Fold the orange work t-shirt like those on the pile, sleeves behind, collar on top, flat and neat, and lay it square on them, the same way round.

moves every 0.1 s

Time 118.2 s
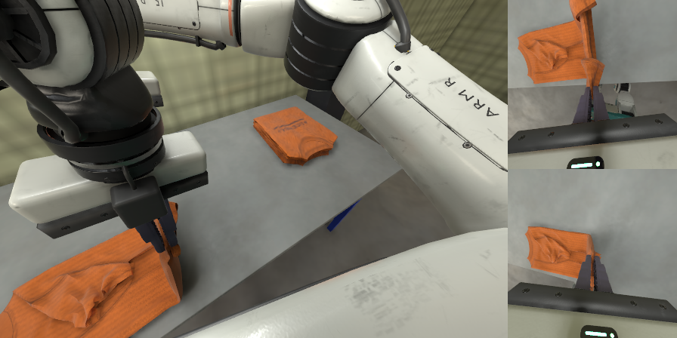C549 R435570313485598491582517554007e518511302 L464570269485598491582518554006e400507264 E483549

R503500502 L502500501 B500500508
R504500503501501500500 L502500502500501500500 B500500509
R505500504500502500500 L503500502500502500500 B500500510
R507499504500502500500 L504500502500502500500 B500500512
R508500504500502500500 L504500503500502500500 B500500513
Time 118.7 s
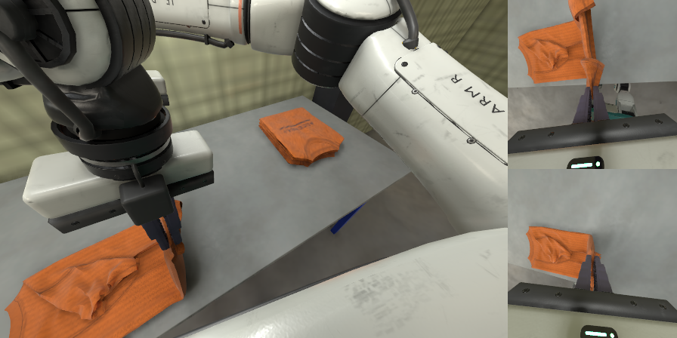C549 R438570315485598491584517552007e521511304 L465570270485598492584518552006e401507265 E483549

R508500506500502500500 L505500503500502500500 B500500514
R509500506500502500500 L505500503500503500500 B500500516
R511500506500503499500 L506500503500503500500 B500500517
R512499506500503499500 L507500504499503500500 B500500518
R513499507500503500500 L507500504500503500500 B500500519
